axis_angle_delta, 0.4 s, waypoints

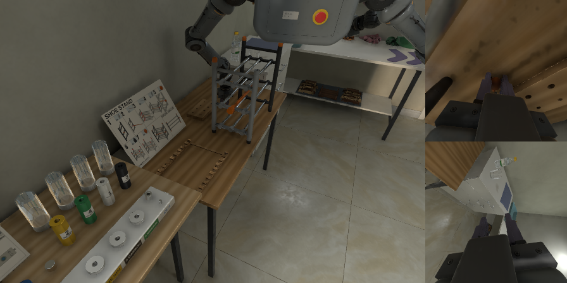R 520 -253 468, 67 55 -50, 37 34 87, 40. L 383 324 17, 8 3 -100, -39 92 0, 23. Base. Camera -1055 100 862, 77 16 -62, 21 -98 0

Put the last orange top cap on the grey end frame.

left position: -0.1 0.0 2.6; gripper: 0.0
base: 0.0 0.0 0.0
